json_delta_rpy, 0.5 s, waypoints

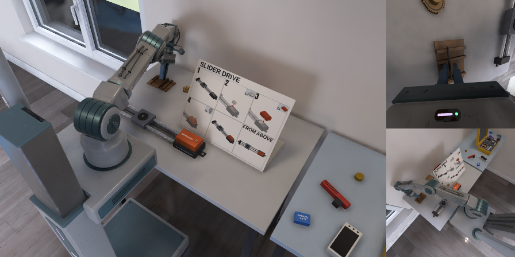R 620 217 30, -48 -11 -87, -87 -3 49, 11. Base. Camera -325 -625 960, 57 39 -72, 57 -82 0

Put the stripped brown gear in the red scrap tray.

{"arm": {"position": {"x": 8.1, "y": -65.1, "z": 43.2}, "rotation": {"roll": 5.2, "pitch": -12.9, "yaw": 13.3}, "grip": 0.33}}
